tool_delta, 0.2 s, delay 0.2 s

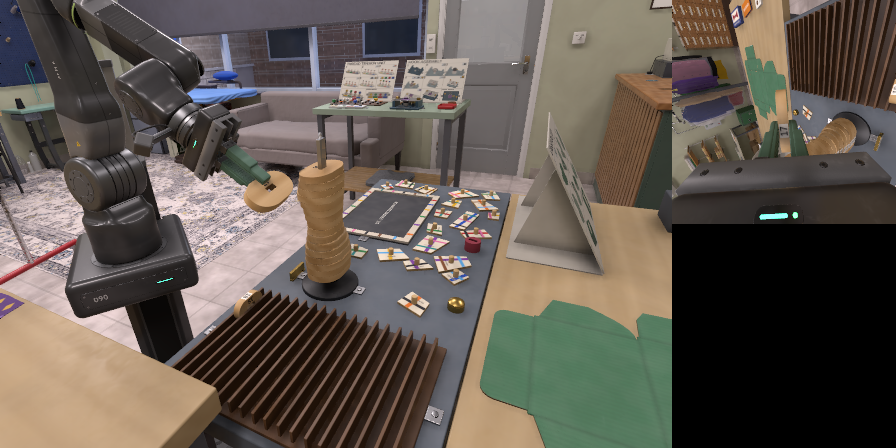R -131 188 561, 75 60 -28, -53 80 29, 13. Base. Camera 464, -2 43 90, 100 5 0

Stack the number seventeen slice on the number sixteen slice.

R414435473548500498487 B500500500
